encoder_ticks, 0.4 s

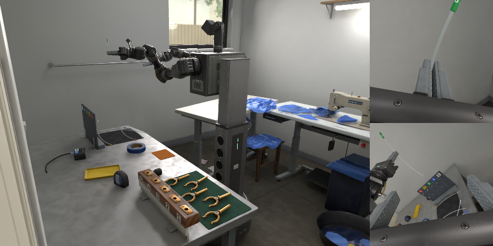R joints 91 -7 -69 39 -40 41 -83, 649 219 478, -8 99 -14, 82 -2 -58, 110. L joints 73 -13 36 127 61 -39 52, 495 593 556, 50 87 0, 80 -46 -37, 4. Torso joints 790. Base. Camera -1282 1273 641, 76 -57 -30, -60 -80 0
3084,1963,1265,2491,1596,2509,1104,110,2875,1902,2463,3498,2737,1601,2645,4,790,0,0,2048

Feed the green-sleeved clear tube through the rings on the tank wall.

3082,1968,1271,2505,1593,2499,1105,110,2878,1902,2464,3502,2740,1598,2638,0,790,30,0,2058
